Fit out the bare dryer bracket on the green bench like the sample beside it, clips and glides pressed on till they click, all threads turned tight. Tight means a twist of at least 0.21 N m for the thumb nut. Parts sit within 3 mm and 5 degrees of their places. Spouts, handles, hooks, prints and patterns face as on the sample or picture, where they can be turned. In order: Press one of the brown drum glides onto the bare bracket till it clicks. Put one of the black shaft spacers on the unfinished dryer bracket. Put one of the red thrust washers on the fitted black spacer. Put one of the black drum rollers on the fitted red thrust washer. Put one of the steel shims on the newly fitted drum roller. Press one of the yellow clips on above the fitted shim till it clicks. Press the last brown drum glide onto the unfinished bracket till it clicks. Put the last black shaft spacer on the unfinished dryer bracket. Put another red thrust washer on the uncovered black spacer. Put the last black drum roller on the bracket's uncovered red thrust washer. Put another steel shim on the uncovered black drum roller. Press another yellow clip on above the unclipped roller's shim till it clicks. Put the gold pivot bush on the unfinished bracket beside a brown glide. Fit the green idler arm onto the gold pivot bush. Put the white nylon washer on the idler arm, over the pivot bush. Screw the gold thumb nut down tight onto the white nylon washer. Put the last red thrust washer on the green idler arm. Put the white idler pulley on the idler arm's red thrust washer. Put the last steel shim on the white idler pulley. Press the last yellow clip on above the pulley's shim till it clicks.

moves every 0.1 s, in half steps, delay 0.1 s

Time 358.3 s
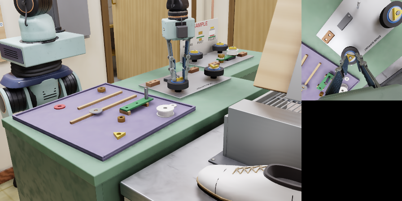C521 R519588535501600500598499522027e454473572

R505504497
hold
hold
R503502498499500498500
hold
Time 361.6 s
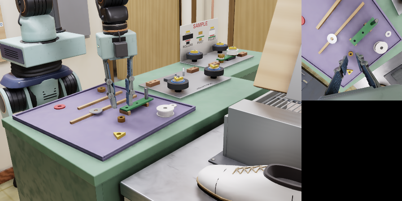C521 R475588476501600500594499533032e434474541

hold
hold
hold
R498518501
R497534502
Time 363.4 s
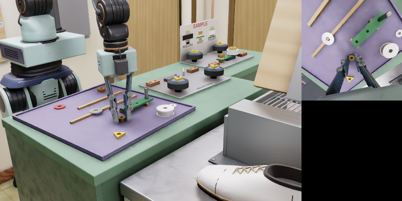C521 R474598477501600500594499534021e436478538

hold
R500500500500500500494
hold
hold
R500480500
R502458503
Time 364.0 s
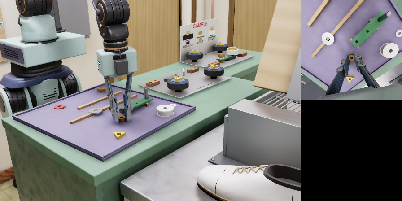C521 R474598477501600500594499534020e436478538

R508434516
R517424534500498500500
R531440561
R540466581500498500500
R547488591
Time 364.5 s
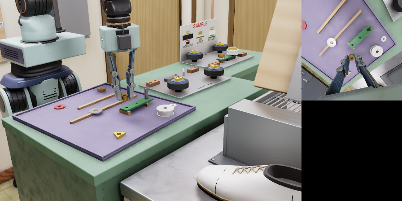C521 R478583484501600500594499535020e434468547

R549496592
R548500590500498500500
R548500590
R549498592502498499500
R548500593503498501500
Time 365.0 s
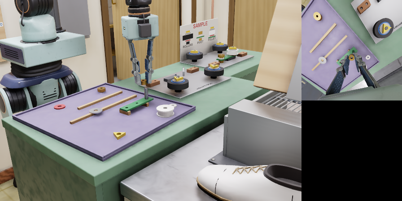C521 R491581509501600499593499536020e437462561

R547500591
R547500591500498500500
R547500591
R548500593502498499500
R548500590
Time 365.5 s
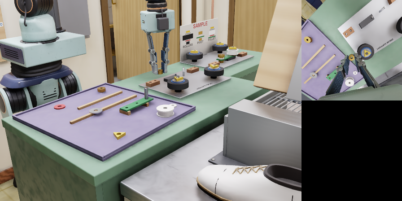C521 R504581534501600499593499538020e441461572

R548500590502498499500
R548500590500496500500
R548500593
R548500593
R547502591502498499500
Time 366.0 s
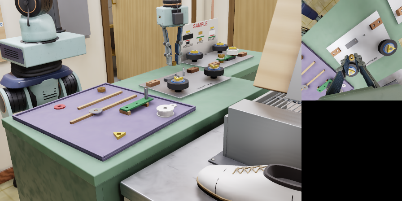C521 R517581559501600500592499540020e447463583

R540514576
R532524560
R519532535
R509530515500498500500
R502518503
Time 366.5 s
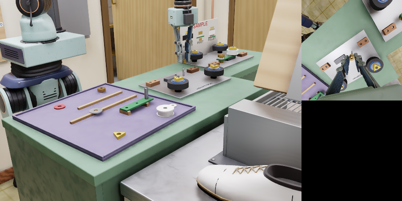C521 R527585578501600500591499540020e453468590

hold
hold
hold
hold
R500502500
R500504500
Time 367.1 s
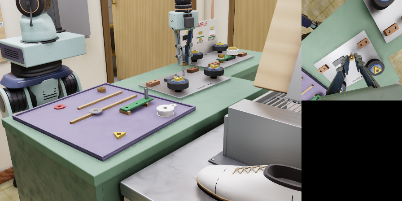C521 R527588578501600500591499541020e454469590

R497506499
R497506499
R500506500
R500508500
R500508500
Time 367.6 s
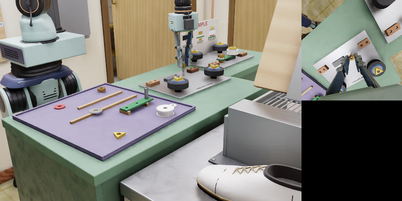C521 R527589578501600500591499541020e455470590

hold
hold
hold
R500512500
R500526500
R500532500
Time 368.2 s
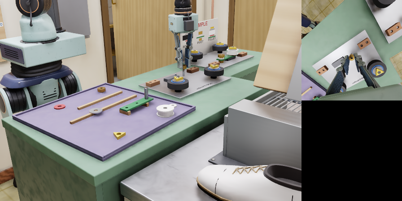C521 R527591578501600500591499541020e455471590

R500530500
R500522500
R500514500
R500506500
hold
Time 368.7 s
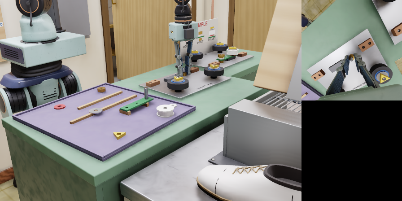C521 R527598578501600500591499541020e458474590

hold
R500502500500500500510
hold
hold
hold
R500484500
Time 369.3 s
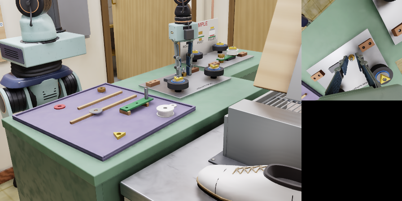C521 R527598578501600500591499541031e458474590

R500458500
R494436490500508500500
R485422472500520500500
R473436449500528500509
R460462424500534500500
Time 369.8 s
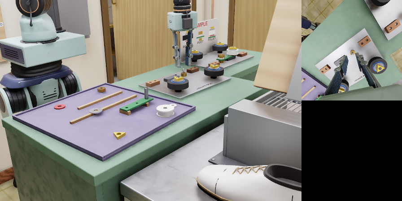C521 R525586575501600500594499535031e452467590

R451488408501536502500
R449498405501536502500
R450500407500536500500e485490476
R451500408500536500500
R451500408500534500500
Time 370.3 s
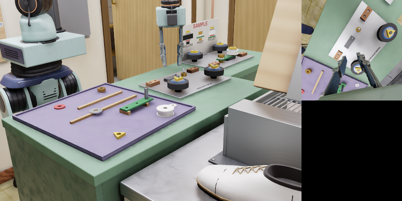C521 R513581552501600500600499502040e446462583

R451500406498534501500
R450500407498536501500
R450500407500536500500
R449500405500536500500
R450500407500536500500
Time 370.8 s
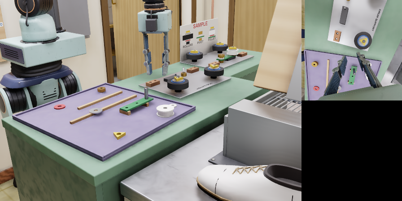C521 R499581526501600500595499469040e443462574

R452506410500536500500
R456514417500536500500
R466522437499532503500
R481532462498524501500
R493530485498514501500
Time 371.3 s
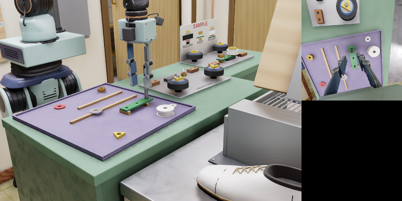C521 R487584504500600500580500439040e443466563

R498516497
hold
hold
R500518500
R500534500
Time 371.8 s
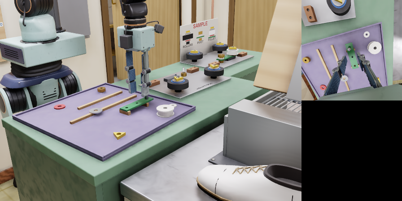C521 R486588502500600500576500435040e445468562

R500536500
R500526500
R499516503
R501508502
hold
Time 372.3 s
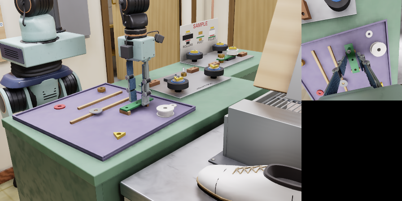C521 R486595502500600500576500435040e447471560

hold
R500500500500500500481
hold
hold
hold
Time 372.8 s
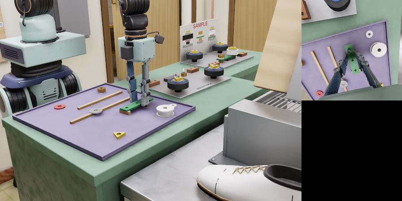C521 R486596502500600500576500435030e447472560

hold
hold
hold
hold
R500492500
R500484500
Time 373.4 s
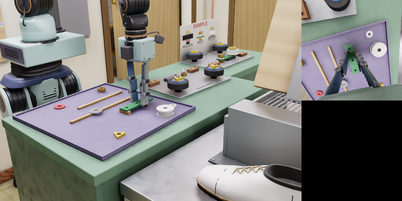C521 R486596502500600500576500435029e447472560

R500474500499490498500
R501466502499478498500
R502462508500470500500
R506464513501464502500
R508468516501462502500
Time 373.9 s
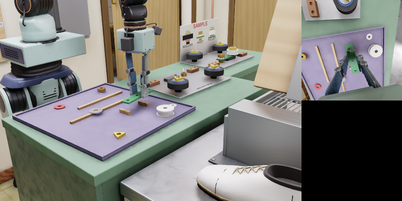C521 R486589503501600499584499446029e444467561

R511474521500462500500
R512480528500464500500
R514484531500464500500
R515488533500462500500
R515492533500462500500
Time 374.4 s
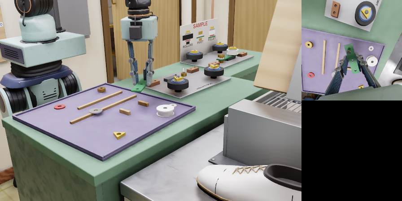C521 R489582509501600500598499479029e440463564

R514496534502464499500
R515496533502464499500
R515498533500464500500
R517500534500462500500
R514500534500462500500
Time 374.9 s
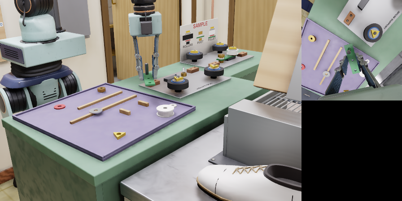C521 R494581518501600500599499514029e439461566

R515498533500464500500
R515498533500464500500
R517498534500462500500
R514500534500462500500
R514500534500462500500
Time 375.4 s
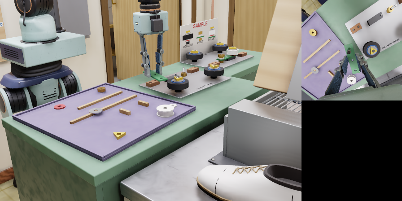C521 R498581527501600500588499548029e438460568

R517498534500464500500
R515498533500464500500
R515500536500462500500
R514500534500462500500
R517498534500464500500
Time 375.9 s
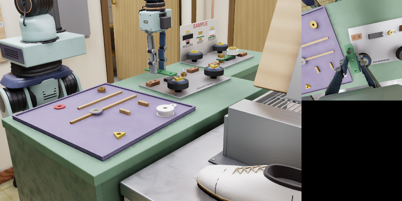C521 R502581537501600500565499576029e438459570

R515498533500464500500
R515500533500462500500
R515500533500462500500
R515498533500464500500
R515498536500464500500
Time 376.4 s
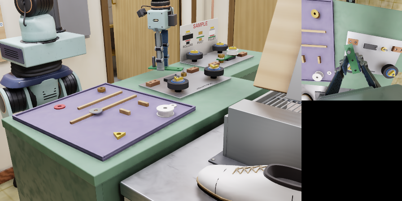C521 R506581546501600500534500594029e439459571

R514500534500462500500
R515500536500462500500
R515498533500464500500
R515498533500464500500
R515500536500462500500
